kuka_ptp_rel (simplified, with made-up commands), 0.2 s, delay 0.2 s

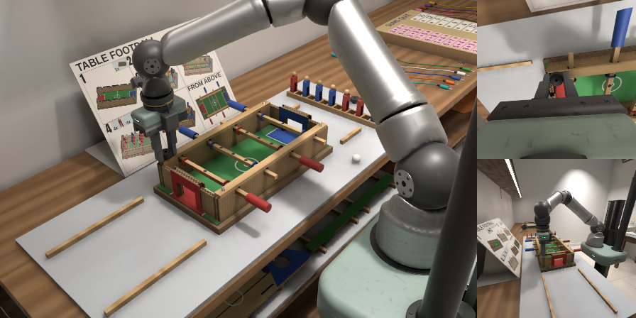R joints 25 50 67 93 -48 71 -124, 565 164 113, 0 0 -100, -8 -100 0, 26. Torso joints 430. Base. Camera -188 711 715, 57 -59 -57, -74 -67 -4

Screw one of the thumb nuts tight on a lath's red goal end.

PTP_REL {A1 -2.10, A2 -3.08, A3 -4.94, A4 0.02, A5 4.35, A6 -2.70, A7 21.18}
GRIP(20.1)
